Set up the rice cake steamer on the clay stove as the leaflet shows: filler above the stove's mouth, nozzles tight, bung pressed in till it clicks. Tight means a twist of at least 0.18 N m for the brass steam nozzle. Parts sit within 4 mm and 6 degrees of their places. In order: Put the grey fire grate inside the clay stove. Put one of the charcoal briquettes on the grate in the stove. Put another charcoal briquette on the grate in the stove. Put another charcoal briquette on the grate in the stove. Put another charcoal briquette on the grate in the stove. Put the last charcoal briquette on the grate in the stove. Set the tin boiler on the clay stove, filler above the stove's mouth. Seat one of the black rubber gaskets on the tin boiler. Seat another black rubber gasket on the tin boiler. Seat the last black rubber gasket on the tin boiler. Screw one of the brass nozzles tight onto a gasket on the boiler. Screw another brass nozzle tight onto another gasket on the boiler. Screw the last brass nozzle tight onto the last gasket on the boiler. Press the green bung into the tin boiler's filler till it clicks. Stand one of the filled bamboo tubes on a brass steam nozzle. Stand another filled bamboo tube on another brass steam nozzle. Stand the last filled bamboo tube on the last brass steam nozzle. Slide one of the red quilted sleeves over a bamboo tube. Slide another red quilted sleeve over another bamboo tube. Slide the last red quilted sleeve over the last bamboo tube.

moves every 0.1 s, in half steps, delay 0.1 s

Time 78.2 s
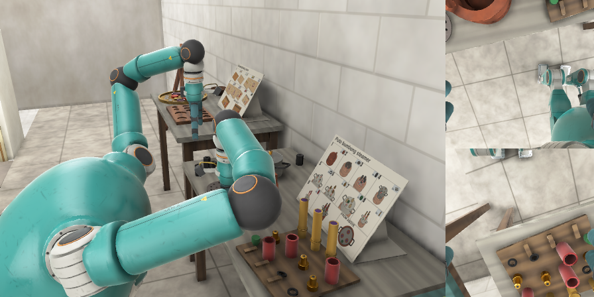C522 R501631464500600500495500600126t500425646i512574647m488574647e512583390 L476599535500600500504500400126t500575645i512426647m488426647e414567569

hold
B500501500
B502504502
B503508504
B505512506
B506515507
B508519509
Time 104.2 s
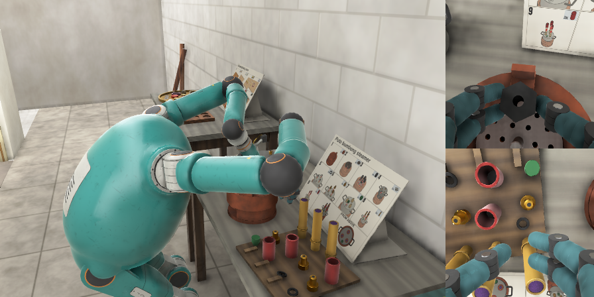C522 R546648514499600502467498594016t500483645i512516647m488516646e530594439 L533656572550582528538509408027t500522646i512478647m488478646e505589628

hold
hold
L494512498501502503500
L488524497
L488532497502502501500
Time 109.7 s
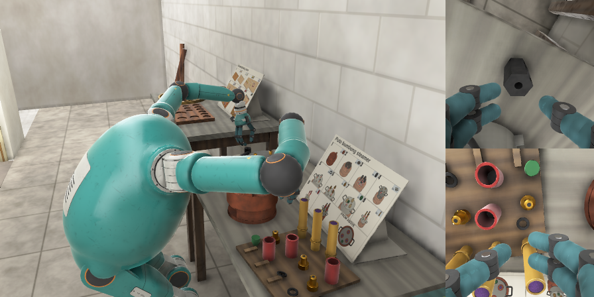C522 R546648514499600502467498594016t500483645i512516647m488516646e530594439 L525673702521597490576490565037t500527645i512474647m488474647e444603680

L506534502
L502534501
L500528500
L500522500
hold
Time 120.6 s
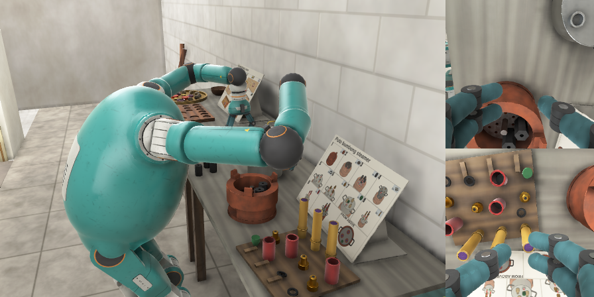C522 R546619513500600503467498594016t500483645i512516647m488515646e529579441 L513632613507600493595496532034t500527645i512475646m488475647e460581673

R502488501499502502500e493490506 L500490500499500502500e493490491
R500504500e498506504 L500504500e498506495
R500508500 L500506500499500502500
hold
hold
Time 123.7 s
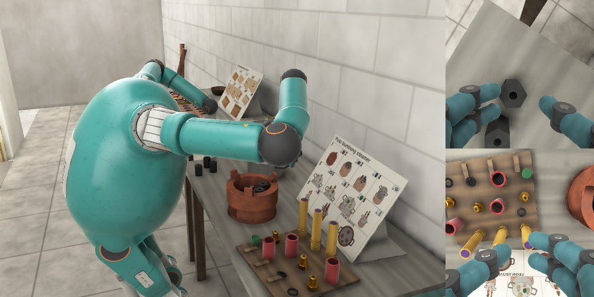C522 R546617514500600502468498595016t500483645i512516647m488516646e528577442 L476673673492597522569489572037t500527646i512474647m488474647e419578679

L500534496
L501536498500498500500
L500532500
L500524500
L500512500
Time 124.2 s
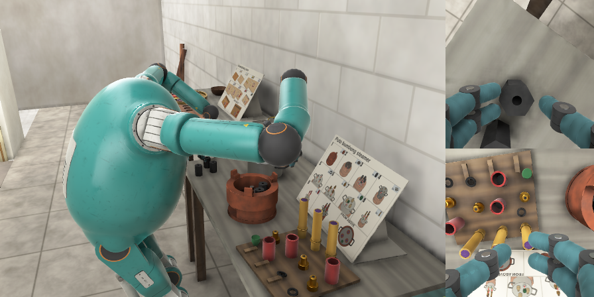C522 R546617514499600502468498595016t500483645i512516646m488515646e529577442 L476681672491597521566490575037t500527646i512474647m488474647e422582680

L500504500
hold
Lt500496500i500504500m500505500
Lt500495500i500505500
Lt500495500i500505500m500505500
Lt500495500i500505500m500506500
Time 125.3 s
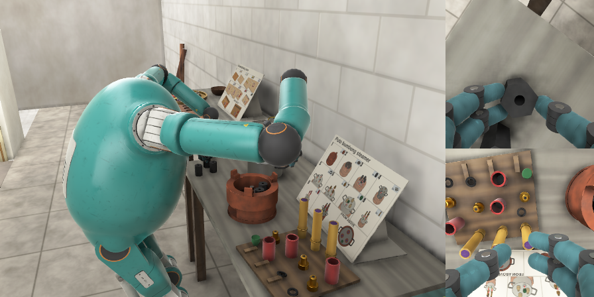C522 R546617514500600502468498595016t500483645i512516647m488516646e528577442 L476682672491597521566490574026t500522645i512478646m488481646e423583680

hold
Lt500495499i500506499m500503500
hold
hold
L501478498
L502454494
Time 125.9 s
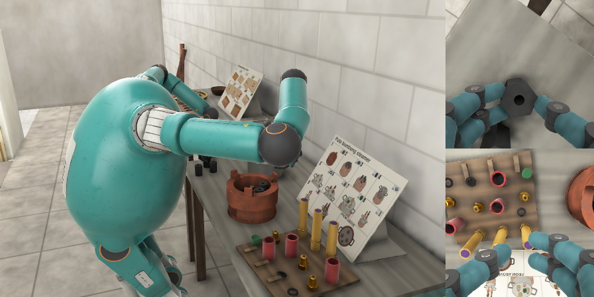C522 R546617514500600502468498595016t500483645i512516647m488516646e528577442 L476682672491597521566490574024t500522645i512478647m488482646e423583680

L509434484500506500500
L517426466500512500500
L529428443500516500500
L538442425500518500500t500494498i500506498
L543460414499518502500t500493498i500507498m500503499
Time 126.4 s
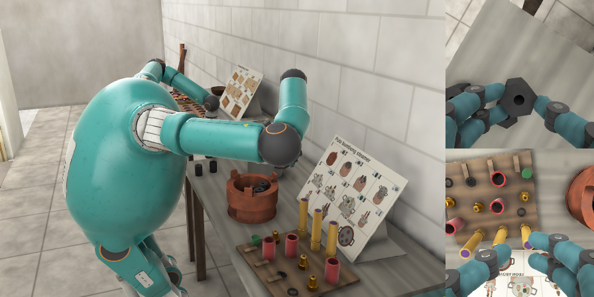C522 R546617514500600502468498595016t500483645i512516647m488516646e529577442 L480666665493597522572489569024t500521645i512478647m488482646e422577679

L545472409501518503500t500494498m500502499e573532496
L550478404502518501500t500495498i500506498
L550480404500518500500
L548484403499518502500
L548482403500520500500
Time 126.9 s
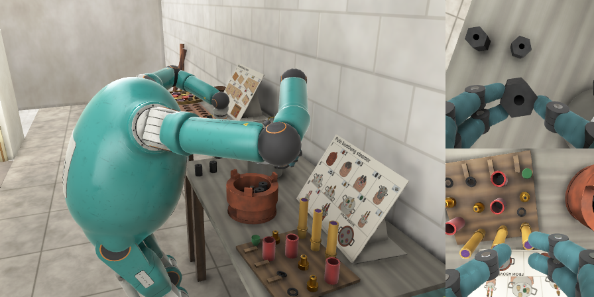C522 R546617514499600502468498595016t500483645i512516647m488516646e528577442 L492658640496597523582490556024t500521645i512478647m488482646e441586677

L548484403500520500500
L547484405500518500500e598516453
L547482405500518500500e602490444
L547480405500518500500e596482437
L549480406500518500500e591474428
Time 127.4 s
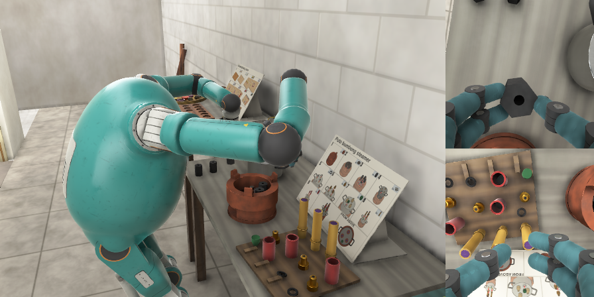C522 R546617514499600502468498595016t500483645i512516647m488516646e529577442 L504653614500597524591490540024t500521645i512478647m488482646e468591666

L549482406500520500500e583478422
L547486405500520500500e576474419
L546488407500518500500e568470416
L541502415500516500500e555486421
L534518430500516500500
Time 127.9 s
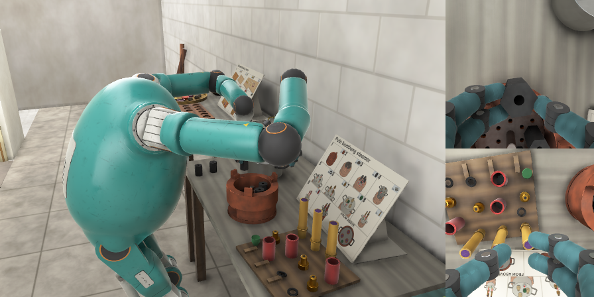C522 R546617514500600502468498595016t500483645i512516646m488516646e528577442 L517649589504597525597490524024t500521645i512478647m488482646e490584645

L523530456498512499500
L511536479498508499500
L503524493
L501508498501502498500
L500500500
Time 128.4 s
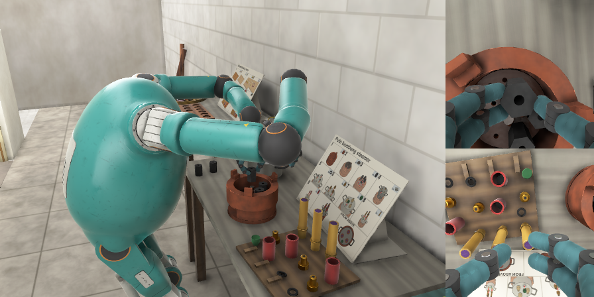C522 R546617514499600502468498595016t500483645i512516647m488516646e528577442 L522655578506597524598491515024t500521645i512478647m488482646e496588634

hold
L500502500
L501512503497502503500
L501524503494504504500
L501532503496504505500
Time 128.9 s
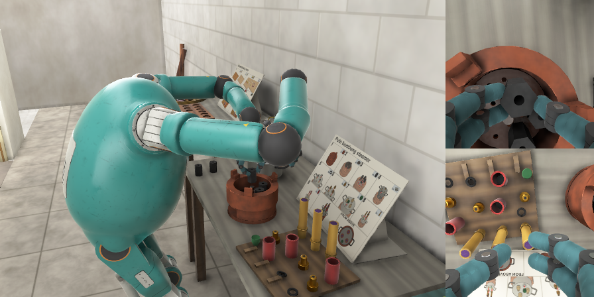C522 R546617514500600502468498595016t500483645i512516646m488516646e528577442 L522656578506597523599491514024t500521645i512478647m488482646e496589635

L501536503
L500534500
L500528500t500495499i500507498m500501500
L500522500
L500516500t500496499i500505498
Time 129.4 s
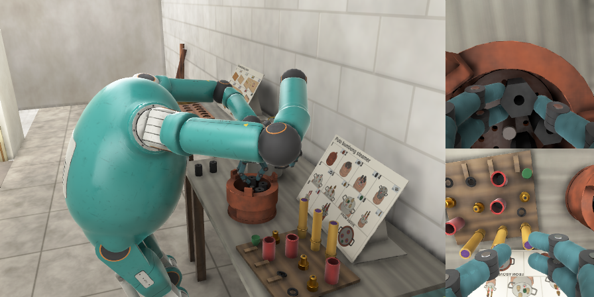C522 R546617514500600502468498595016t500483645i512516647m488516646e528577442 L523665578504598522599493512024t500521645i512478647m488482646e495594635

L500508500t500499500i500502500m500501500
Lt500501500i500499500m500499500
Lt500502500i500498500m500498500
Lt500502500i500498500m500497500
Li500498500
Li500499500m500497500
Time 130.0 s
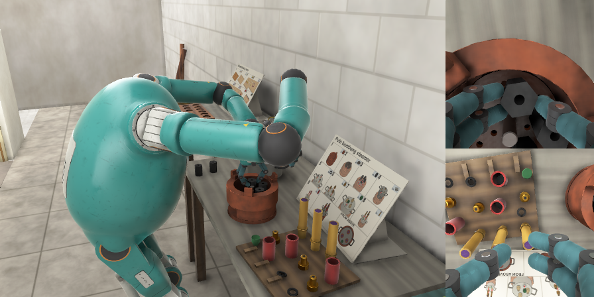C522 R546617514500600502468498595016t500483645i512516647m488516646e528577442 L522667578504598521599493512028t500524645i512476647m488480646e495595635

Lt500501500m500497500
Lm500497500
hold
hold
L500478500t500502500i500499500m500498500
L499452502m500498500
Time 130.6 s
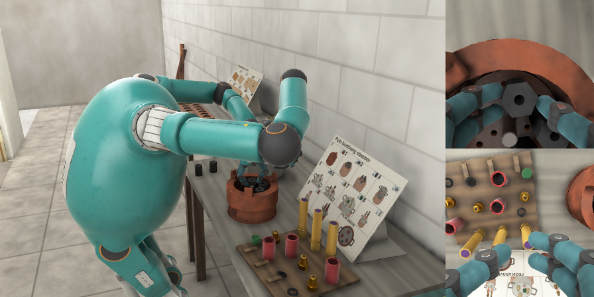C522 R546617514500600502468498595016t500483645i512516647m488515646e528577442 L522667578504598522599493512032t500525645i512476647m488476646e495595635

L492430509496508500500t500502500
L481424524493518501500i500499500
L466442544492528503500
L453468560490534504500
L446494571490536504500
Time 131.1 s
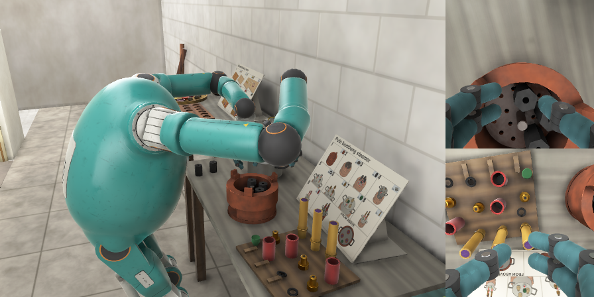C522 R546617514499600502468497595016t500483645i512516646m488515646e528577442 L517651585507599516600494497035t500527646i512474647m488474646e491586644

L443510573490536504500
L443520572489536506500
L446524571489536506500e407490569
L446526571491536507500
L445524572490536509500
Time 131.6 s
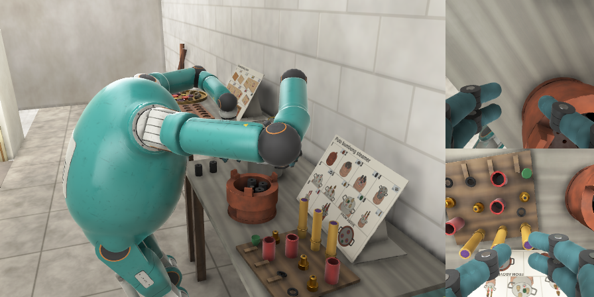C522 R546617514499600502468497595016t500483645i512516647m488516646e528577442 L502654604507600503593495464036t500527646i512474647m488474646e468584666

L445524572490536509500
L445524572492536509500
L446524571492538509500
L446524571492538509500
L446526571493538510500
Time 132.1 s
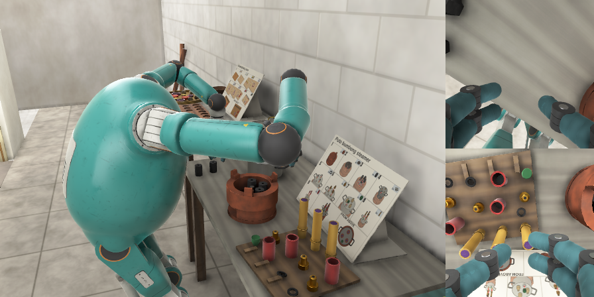C522 R546617514500600502468497595016t500483645i512516646m488516646e528577442 L488660623499600494576497435036t500527646i512474647m488474646e442579677

L446526571493536510500
L446524571493536510500
L447524569495536511500
L450524561495534511500
L458524554496532509500
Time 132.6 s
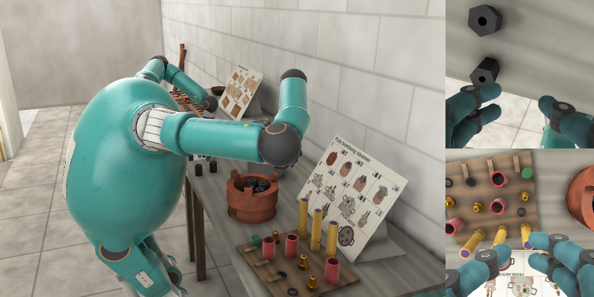C522 R546617514500600502468498595016t500483645i512516647m488516646e528577442 L473667642487599491551499414036t500527646i512474647m488474646e424574679

L470526539499526508500
L481526524499518506500
L491516511
hold
hold
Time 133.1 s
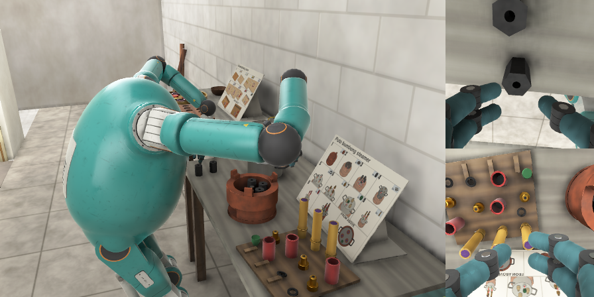C522 R546617514500600502468498595016t500483645i512516647m488516646e528577442 L467673649481598492536500407036t500527646i512474647m488474646e421574679

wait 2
L500512500500504500500e511500500
L498524499502508501500
L500532500
L497536501500502500500
L499530502
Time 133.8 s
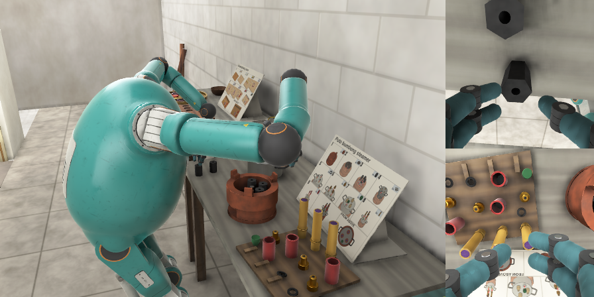C522 R546617514500600502468498595016t500483645i512516647m488515646e528577442 L467677649480598494532501405036t500527646i512474647m488474646e424576679

L499522502
L500512500
hold
hold
Lt500496500i500505500m500504500
Lt500495500i500506500m500505500
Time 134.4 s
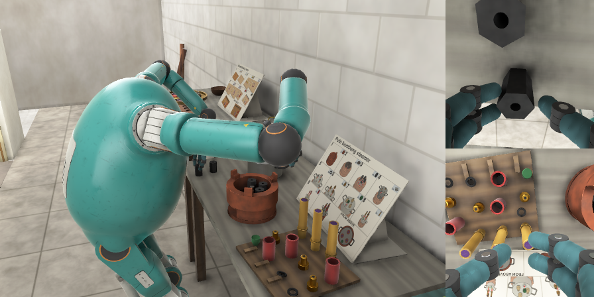C522 R546617514500600502468498595016t500483645i512516647m488516646e528577442 L467682649480598493532500405036t500527646i512474647m488474646e426579679

Lt500495500
Lt500495500i500506500m500505500
Lt500498499i500502499m500501500
Lt500495498i500505498m500503499
Lt500492497i500507497m500505498
Lt500491497m500506498
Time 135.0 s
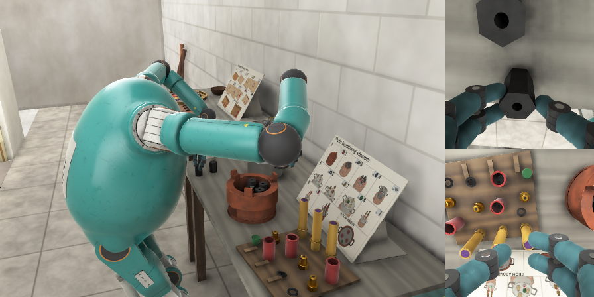C522 R546617514500600502468498595016t500483645i512516647m488516646e528577442 L467682649480598493532500405028t500523646i512479647m488478647e426579679

Lt500491497i500507498m500506498
hold
hold
L501478498
L503456493
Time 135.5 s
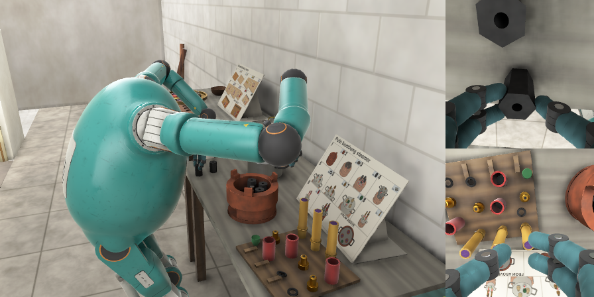C522 R546617514500600502468498595016t500483645i512516647m488516646e528577442 L467682649480598493532500405026t500522645i512479647m488479646e426579679

L515442476500496500500
L524438458500492500500
L535440439500490500500
L543450425500488500500
L548456418500488500500
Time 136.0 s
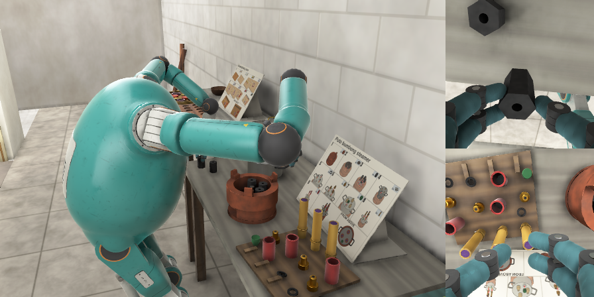C522 R546617514500600502468498595016t500483645i512516646m488516646e528577442 L471668641481598493537500407026t500522645i512479647m488479646e426574679

L549460416499488502500
L547462416499488502500e580512486
L547462416500486500500e582508481
L549462415500486500500e585508475
L547462416500488500500e585508469
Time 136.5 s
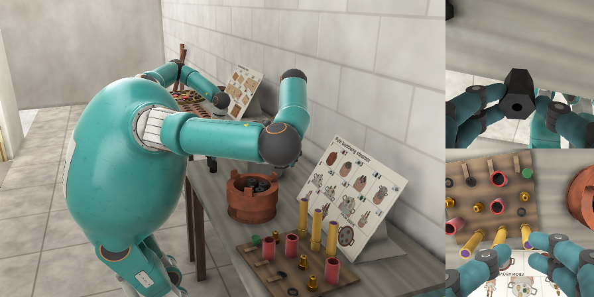C522 R546617514500600502468498595016t500483645i512516646m488516646e529577442 L484656618481598491547501412026t500522645i512479647m488479646e446578676

L547460416500488500500e585504464
L547462416500488500500e583500457
L549462416500488500500
L549460416498486499500
L547464416498486499500
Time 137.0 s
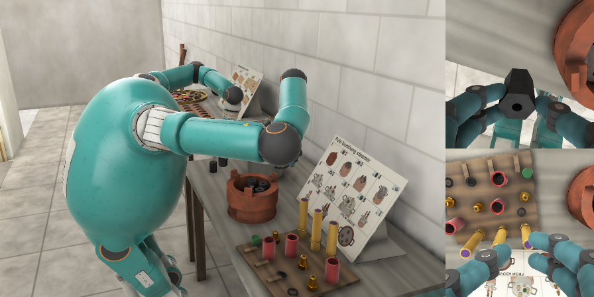C522 R546616514500600502468498595016t500483645i512516647m488516646e528577442 L497646596482598489557501418026t500522645i512479647m488479646e469579666

L547464416500488500500
L549472415500488500500
L548486412498488499500e564492427
L547512416498488499500
L542536427501488498500
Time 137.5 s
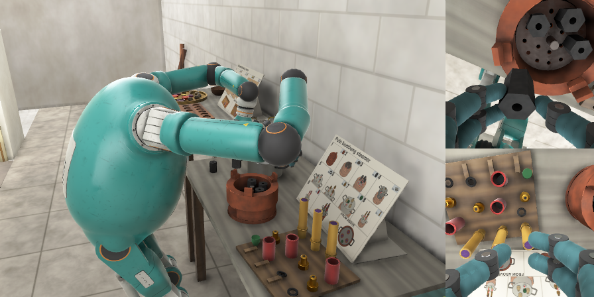C522 R546617514500600502468498595016t500483645i512516647m488515646e528577442 L509638572483598486566501425026t500522645i512479647m488479646e487577648

L530558450501488498500
L517566470498490499500
L507560488498492499500
L503544497501494498500
L500524500
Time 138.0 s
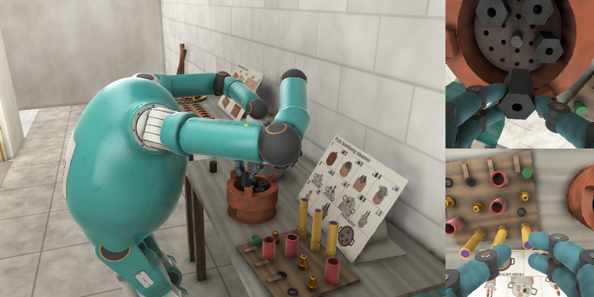C522 R546617514500600502468498595016t500483645i512516647m488515646e528577442 L516652560484597484573502432026t500522645i512479647m488479646e495586637

hold
L500502500
hold
L500500500
hold
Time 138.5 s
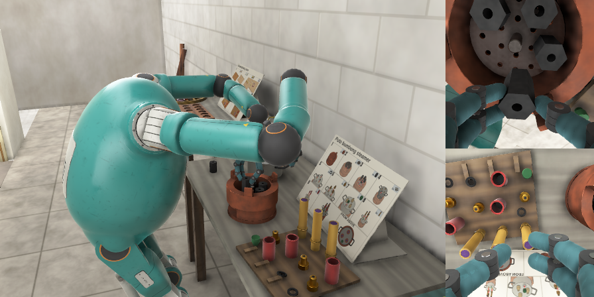C522 R546617514500600502468498595016t500483645i512516647m488516646e528577442 L516655560484598485574501433026t500522645i512479647m488479646e495587636

hold
L500498500
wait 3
L500512500497498501500
L499526502
L499534502
L500534500
